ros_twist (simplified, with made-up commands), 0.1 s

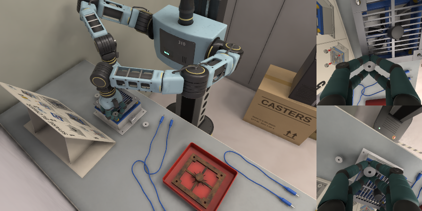R 393 -145 109, 0 1 -100, -49 87 1, 3, tips 18 -10 130, 19 10 131, -19 8 130, -19 -8 130. L 515 -22 109, 0 0 -100, -99 17 0, 1, tips 19 9 130, 19 -7 130, -19 -8 130, -19 8 130. Base. Camera 786 460 806, -47 -41 -78, -63 78 -3

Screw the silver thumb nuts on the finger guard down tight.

right_twist: {linear: {x: -0.001, y: -0.001, z: 0.008}, angular: {x: 0.00, y: 0.01, z: 2.30}}
right_gripper: {position: 0.015}
right_thumb: {thumb_x: 0.000, thumb_y: 0.000, thumb_z: 0.000}
right_index: {index_x: 0.000, index_y: 0.000, index_z: 0.000}
right_middle: {middle_x: 0.000, middle_y: 0.019, middle_z: 0.001}
right_ring: {ring_x: 0.000, ring_y: -0.020, ring_z: -0.006}
left_twist: {linear: {x: 0.004, y: 0.000, z: 0.006}, angular: {x: -0.02, y: 0.01, z: 2.21}}
left_gripper: {position: 0.016}
left_thumb: {thumb_x: 0.001, thumb_y: 0.011, thumb_z: 0.004}
left_index: {index_x: 0.000, index_y: -0.018, index_z: 0.011}
left_middle: {middle_x: 0.000, middle_y: 0.000, middle_z: 0.000}
left_ring: {ring_x: 0.000, ring_y: 0.014, ring_z: 0.013}
cmd_vel: {linear: {x: 0.000, y: 0.000}, angular: {z: 0.00}}
